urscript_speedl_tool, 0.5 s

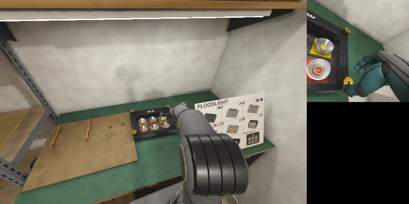R 140 526 479, 1 100 1, 40 -1 92, 41, tips 18 10 104, 18 64 105, 4 64 105. Base. Camera 619, 0 62 79, 100 0 0

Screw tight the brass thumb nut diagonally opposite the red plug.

speedl(in_tool([0.005, -0.015, 0.031, 0.00, 0.00, 0.00]), a=5)
rq_move(136)
set_thumb([-0.005, 0.004, 0.000])
set_index([0.000, 0.000, 0.000])
set_middle([0.000, 0.000, 0.000])
set_base([0.000, 0.000, 0.000])
